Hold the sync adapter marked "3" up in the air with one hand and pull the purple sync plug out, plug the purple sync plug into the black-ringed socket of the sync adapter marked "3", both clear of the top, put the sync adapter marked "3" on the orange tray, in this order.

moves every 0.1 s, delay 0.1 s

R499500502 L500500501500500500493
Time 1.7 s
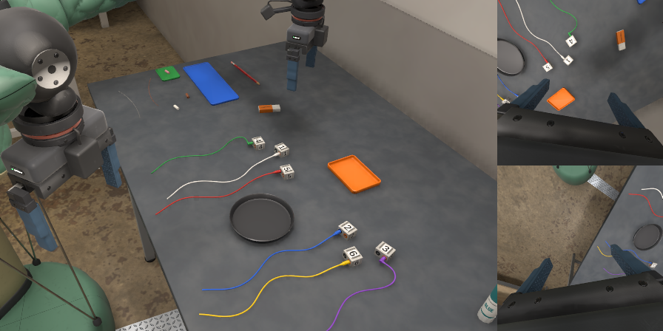C541 R448604345500600500543500590110e364566256 L531624469500600500543500590110e458588570

R499499502 L503500494500497500500
R500499500 L508501480500493500486
R500500499 L514502467500488500500
L518502458500484500494
L521503454500482500500e528490458
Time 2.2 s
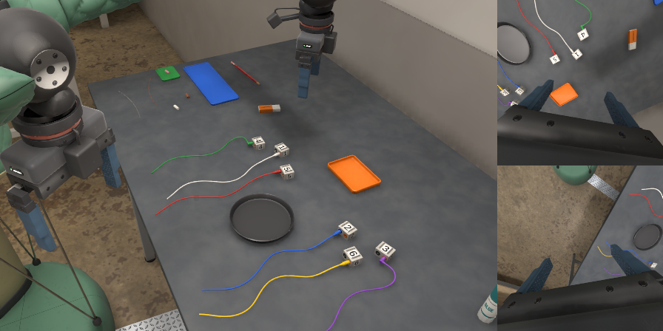C541 R448604345500600500543500590110e363566255 L536624456500600501527500596090e466586559

L522504452499481499493e528489454
L521504453499481499500
L521505453500481499493
L522507452500481499500
L522508450499481499494
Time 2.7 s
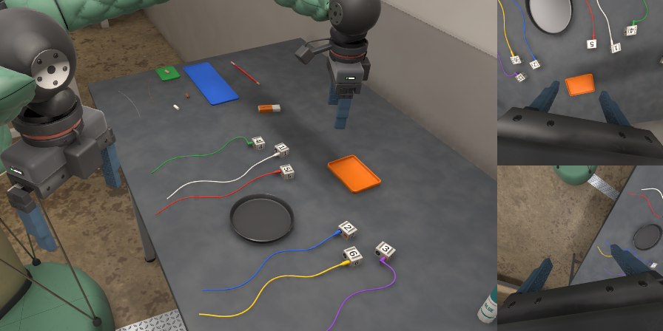C541 R448604345500600500543500590110e364566255 L548627429500600501492499600076e480583534

L522510452499481500500e520497446
L522511453500481500493e518497444
L521513453500481499500e515500445
L520517454500481499493e513503444
L520522457499481499500
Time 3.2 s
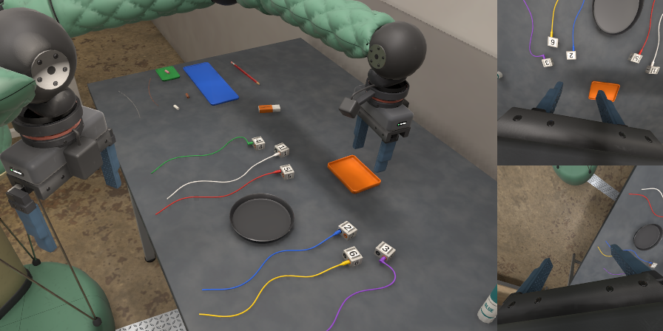C541 R448604345500600500543500590110e364566256 L560634402499600501457499590056e488583506

L519526458499481499500
L517531464500482499500
L514537471500485499500
L509536481500490499500e503516468
L504529492499495499500e502512482
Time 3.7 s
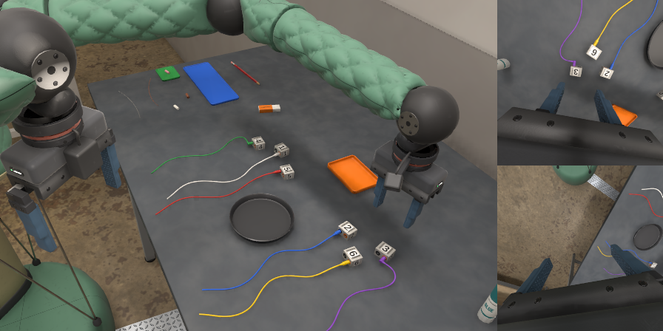C541 R448604345500600500543500590110e364565256 L568652383499600501433499574056e492592484

L501518499e502508489
L500508502
R500499502
hold
R500500501
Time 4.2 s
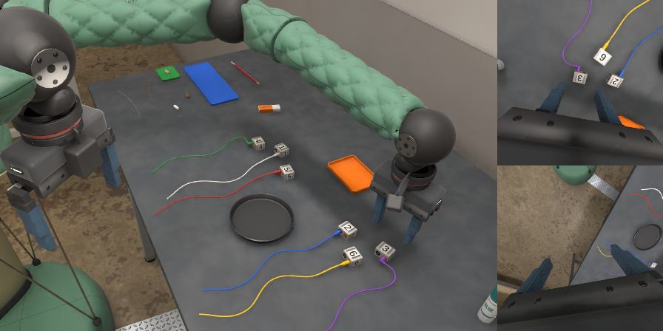C541 R448604345500600500543500590110e364565256 L569656383500600500432500573056e492594484

L499500501
L499502501500500500490
L499511500
L500521499
L500527499
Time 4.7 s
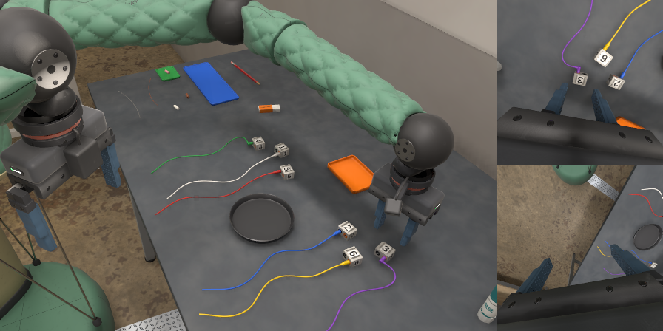C541 R448604345500600500543500590110e364565256 L569661382500600500432500573046e492596483

L500526500
L499521501
L499513502e501504491
L499506502
hold
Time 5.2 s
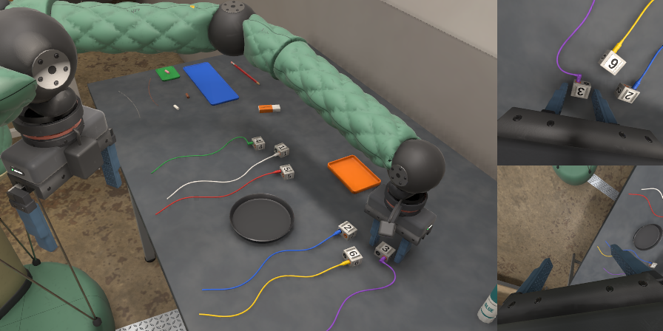C541 R448604345500600500543500590110e364566256 L569671382500600500432500573046e492600482

hold
L500499501501500500460
L500499501501500500460
L500499501500500500460
L500500502499499500471
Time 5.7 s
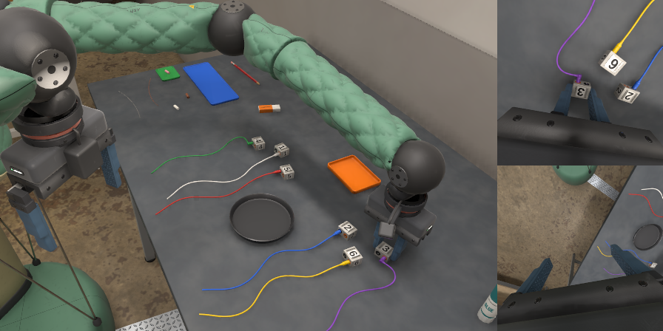C541 R448604345500600500543500590110e364566256 L569671382500600501432500573029e492600482

hold
L499500501500500500500
hold
hold
R501501502500500500491 L500498501
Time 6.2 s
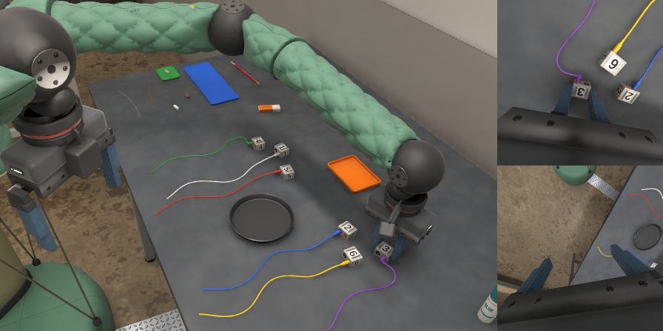C541 R448604345500600500543500590110e364566256 L569671382500600500431500573029e492600482

R509504507503501498500 L499488502
R519507512507502495483 L497475503499500500500
R529510516510502492500 L492464506496499502500
R536513519512503490491e507522497 L486458511494499505500e498485517
R539515522514503490500e508525498 L479459518492498507500e497485530
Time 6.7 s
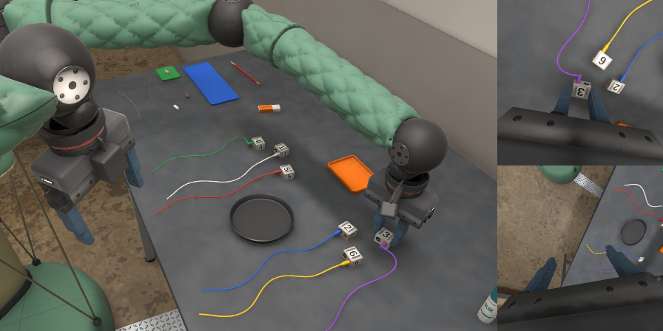C541 R460609351510598514545483587084e369572256 L565657384497600496431501572029e492595489

R540515523515503489491e508528498 L472464522491498507500
R541516523515503489500 L467471527491498507500
R542515523515504489491 L463476530491498508500
R541515523514504489500 L463485531492498508500
R540514523514503489492 L466490528492499507500e489503541
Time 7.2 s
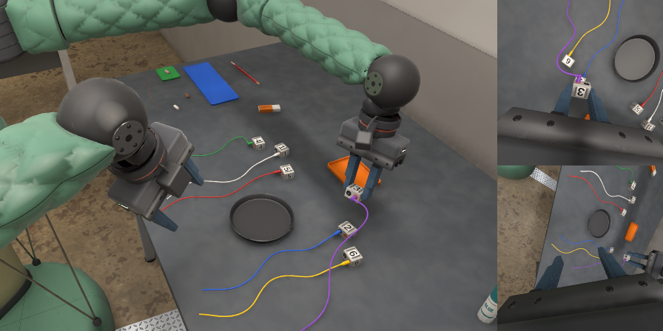C541 R482617362530588538544452576066e376587258 L548642398486597480428504569029e487593516

R540514523515503488500e509533503 L472493523494499505500e490502533
R540515522515504488491 L479496517496499504500
R539513523515504489500 L489499509498500503500
R540514524515504489491
R540513524515504488500
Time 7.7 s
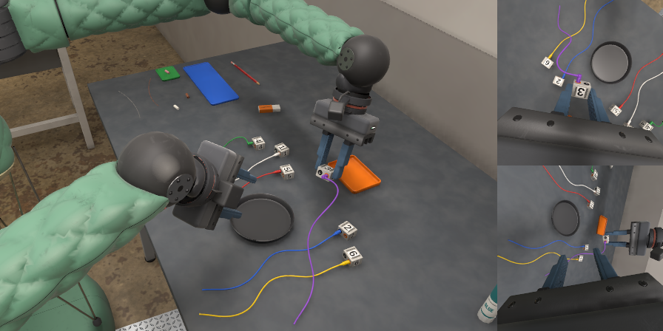C541 R504624374548567557536426557040e385604262 L539640405480594473427504568029e484595527

R538513525515503489500
R537512526515503489500e514538515 L499499502
R537512527515504489500
R535512527513504490500
R531512526510503492500
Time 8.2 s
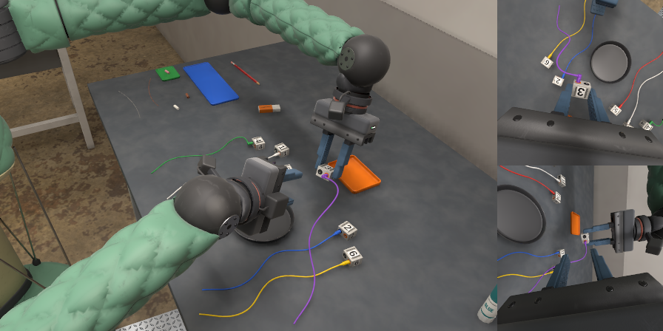C541 R524631387562540567523409533040e394623272 L539640405480594473427504568029e484595528

R524510522506502495500
R517508518
R509504510
hold
L499500501
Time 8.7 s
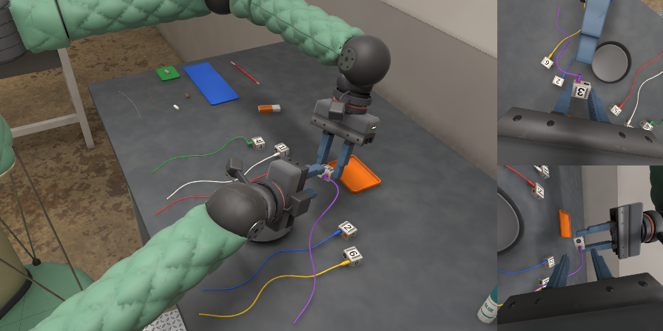C541 R532635394565534568520406528040e400629279 L539640405480594473427504568029e484595527

hold
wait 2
R499499502 L500500502
R499499503
L499500502
R499500502
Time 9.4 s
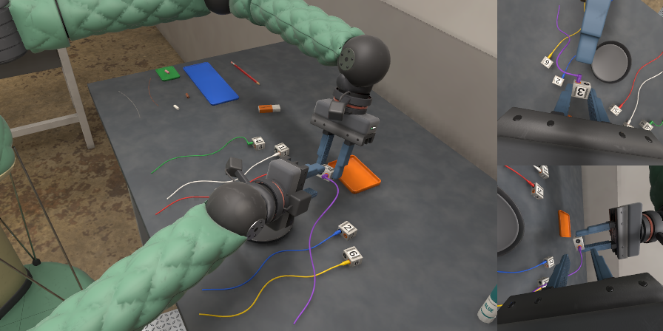C541 R532635395565534568520406528040e400629279 L539640405480594473427504568029e484595528

hold
hold
R505503507499500500484
R510506513
R511507515500500501500
R508505511 L500499502
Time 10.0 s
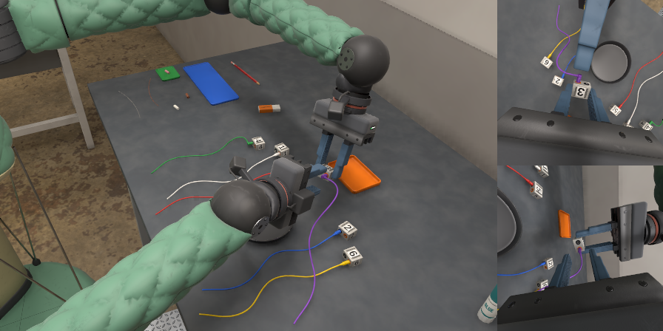C541 R535636398564534568520406528024e403629283 L539640405480594473427504568029e484595528

R505503509
R504502506
R502501503 L499500501
hold
R499500502499500500476
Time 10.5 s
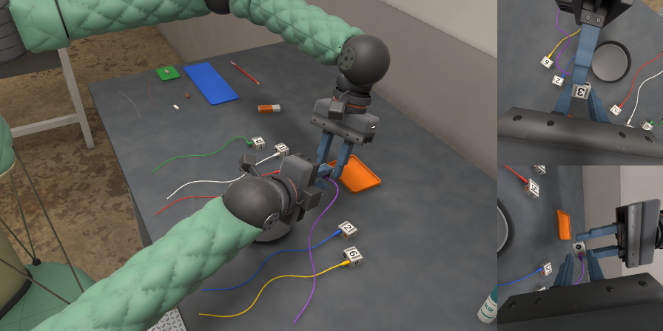C541 R537638400564535568521406528024e405630285 L539640405480594473427504568029e484595528

hold
R499500501500500500500
hold
hold
hold
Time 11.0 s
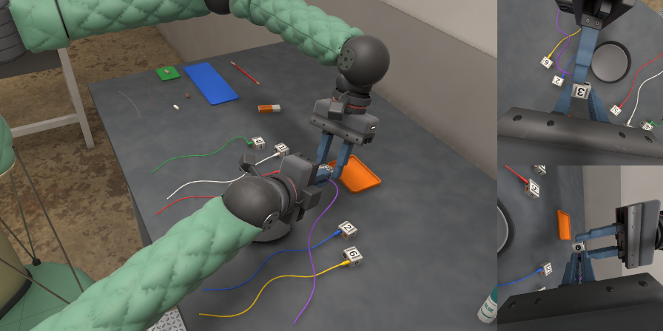C541 R537638400564535568521406528006e405630285 L539640405480594473427504568029e484595528

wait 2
R498499500
R497497498
R495496496
R493496495
R493496495
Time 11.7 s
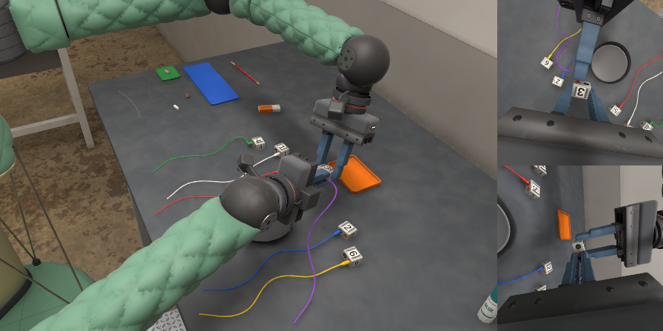C541 R536637398564535568521406528006e404629284 L539640405480594473427504568029e484595528

R493497497e493498492
R493498501e495497494
R494499505
R495501508
R497502510
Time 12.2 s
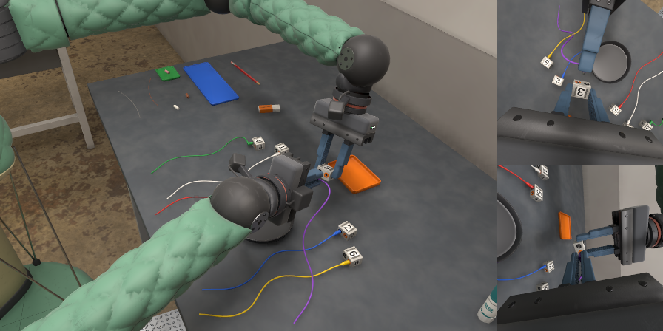C541 R533636399564535568521406528006e402628282 L539640405480594473427504568029e484594528

R499502509
R501502507
hold
hold
hold
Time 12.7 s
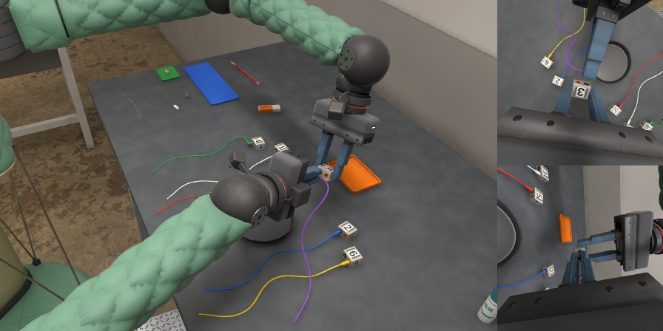C541 R533637401564535568521406528006e403628283 L539640405480594473427504568029e484594528

R500500502
R501500503
hold
R501501503
R501501504
R501501504
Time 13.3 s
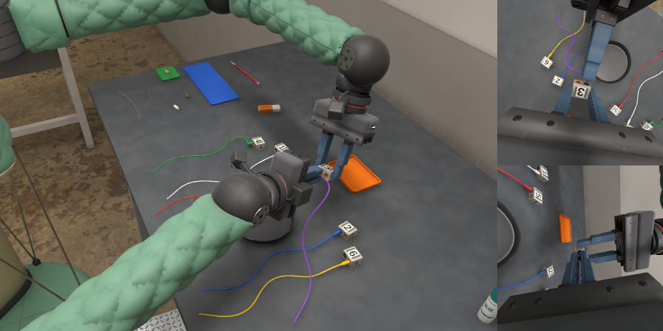C541 R534637402564535568521406528006e404629284 L539640405480594473427504568029e484594528

R502501504
R503502505
R503502506
R503502507
R503502507
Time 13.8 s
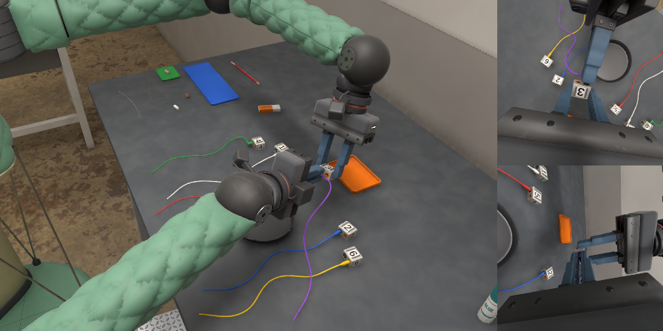C541 R535638403564535568521406528006e405629285 L540640406480595474427504568029e484594528

R503503507
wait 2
R502501505
hold
R501501505
R500500502
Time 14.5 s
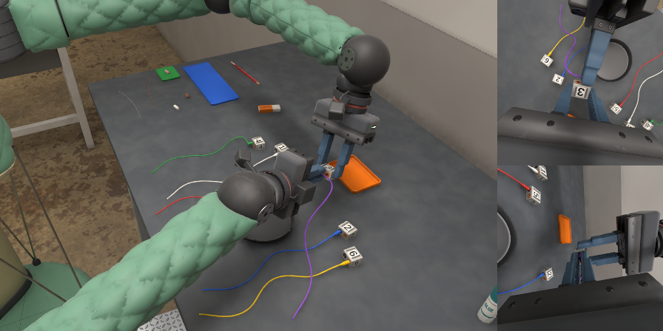C541 R535638404564535568521406528006e406629286 L540641406481595474427504568029e483594528

R498499500
R498499499
R498499500
hold
R499499501
hold
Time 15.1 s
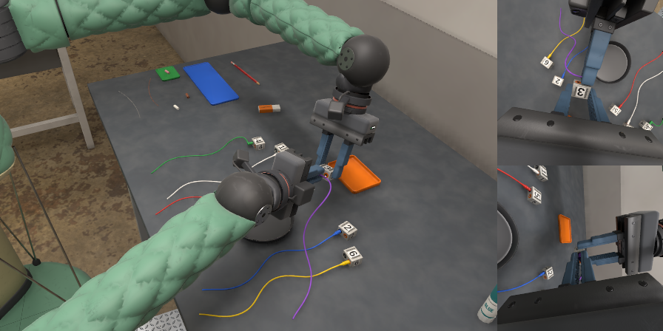C541 R535638403564535568521406528006e405629285 L539640405480594473427504568029e484594528

hold
R499500501500500500510
hold
hold
hold
R496498498
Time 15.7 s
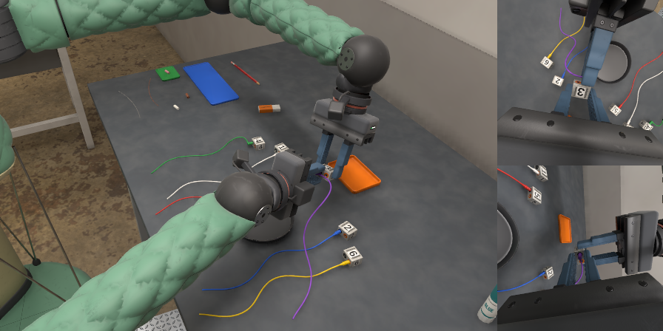C541 R535638403564535568521406528016e405629285 L539640405480594473427504568029e484594528

R490494491
R484489484 L504500507500500499500
R479484480 L511500516503500497500
R478482479 L519502527505500496500
R479480480 L525504536507500495500e498495504
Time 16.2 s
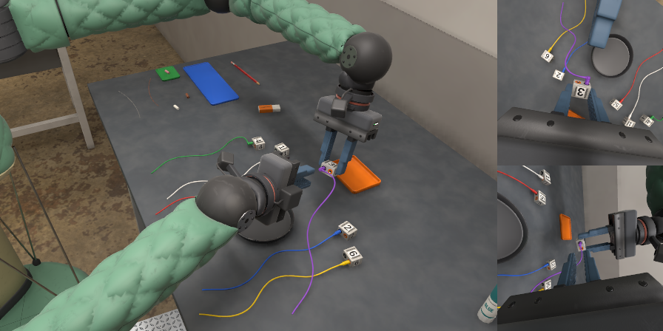C541 R526632394564535568521406528016e397626276 L544641411483596477427504568029e483594529

R482481484 L529508543509500494500e498493504
R486485489 L530511543509500493500e498495504
R492491493 L530519542509500493500e498500504
R497496498 L527526539509500493500e501503500
L523533533510500493500e500505500
